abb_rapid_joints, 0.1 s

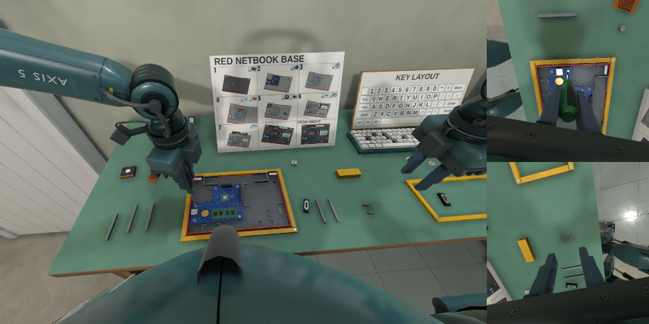R joints 83 91 -75 124 -86 96 -57, 325 -393 975, 0 0 -100, -100 0 0, 34. L joints 120 29 -121 117 -72 66 152, 378 98 952, 0 0 -100, 96 -27 0, 22. Torso joints 372. Base. Head -5 48. Camera 108 -7 1298, 67 -6 -74, -9 -100 0
T_ROB_R: MoveAbsJ [82.6,91.2,-75.3,124.1,-85.8,95.8,-57.1], vmax, fine, tool0;
T_ROB_R: g_MoveTo 34.1;
T_ROB_L: MoveAbsJ [119.9,28.9,-120.7,117.1,-72.2,65.8,151.7], vmax, fine, tool0;
T_ROB_L: g_MoveTo 22.2;
Set_torso [372.0];
Set_base [0.0,0.0,0.0];
Set_head [-4.9,48.0];

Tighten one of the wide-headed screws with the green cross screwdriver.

T_ROB_R: MoveAbsJ [82.6,91.1,-75.2,124.1,-85.9,95.8,-57.0], vmax, fine, tool0;
T_ROB_L: MoveAbsJ [117.5,30.3,-118.4,117.4,-74.2,67.8,129.0], vmax, fine, tool0;
T_ROB_L: g_MoveTo 0.0;
Set_base [-0.1,-0.1,0.0];
